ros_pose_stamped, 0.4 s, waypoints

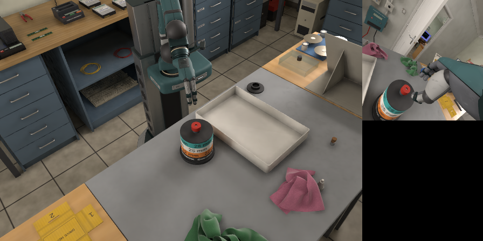R 550 -168 239, 31 -6 -95, 86 -40 31, 46, tips 15 16 124, 21 77 125, 4 77 125. Base. Camera 1242 -551 930, -63 31 -71, 49 87 -7
pose: {position: {x: 0.5496, y: -0.1682, z: 0.2389}, orientation: {x: 0.830, y: 0.535, z: 0.114, w: 0.111}}
gripper: {position: 0.0465}
thumb: {thumb_x: 0.0151, thumb_y: 0.0158, thumb_z: 0.1240}
index: {index_x: 0.0213, index_y: 0.0772, index_z: 0.1252}
middle: {middle_x: 0.0042, middle_y: 0.0773, middle_z: 0.1252}
base: {forward: 0.0000, left: 0.0000, turn_left: 0.000}

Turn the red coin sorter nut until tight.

finished: true
